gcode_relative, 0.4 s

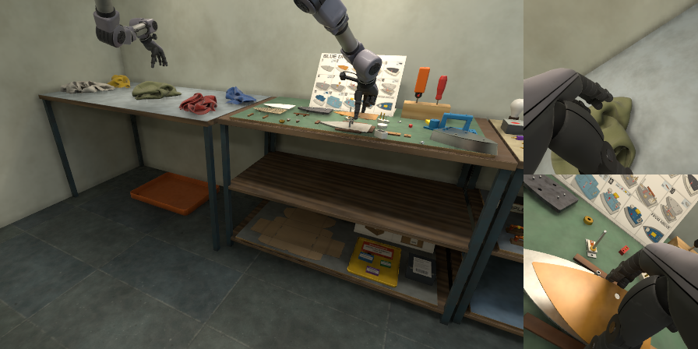R 293 -692 862, 1 3 -100, 99 -17 1, 82, tips 15 -1 126, 25 95 127, 5 96 125, -12 43 56, -28 40 51. L 592 425 985, 0 0 -100, -100 0 0, 96, tips 15 12 123, 26 -105 124, 5 -106 125, -16 -106 122, -40 -102 103. Base. Camera -929 -660 1141, 86 26 -43, 29 -96 1

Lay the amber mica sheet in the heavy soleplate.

T1 G91 G1 X0.6 Y-0.1 Z-3.0 A0.0 B0.0 C0.0 S67.4
